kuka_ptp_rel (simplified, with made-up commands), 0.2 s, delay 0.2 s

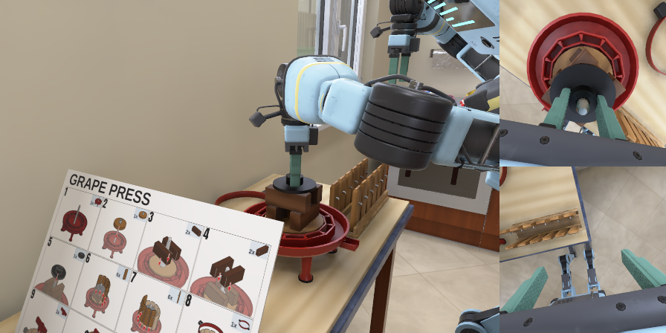R joints 159 32 -89 99 -53 105 -107, 412 -130 1175, 0 0 -100, 0 -100 0, 110. L joints 143 60 -103 103 103 -95 73, 496 340 994, 0 0 -100, 50 -86 0, 38. Torso joints 368. Base. Camera 149 1008 1264, 55 -78 -31, -82 -57 -1

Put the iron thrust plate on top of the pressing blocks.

L: PTP_REL {A1 -0.01, A2 -0.01, A3 -0.01, A4 -0.05, A5 0.00, A6 0.01, A7 -0.03}
L: GRIP(54.5)
